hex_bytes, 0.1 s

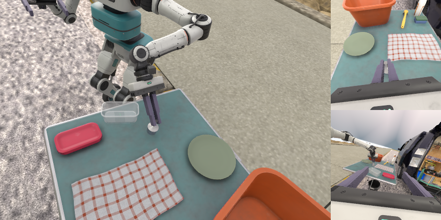R -461 421 887, 58 7 -81, -80 -12 -59, 128. L 46 589 456, 34 74 -58, -81 -9 -58, 13. Camera 708, 11 74 66, 99 -14 0

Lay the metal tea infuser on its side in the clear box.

8008008008008008000007DE81679982476A767EFD
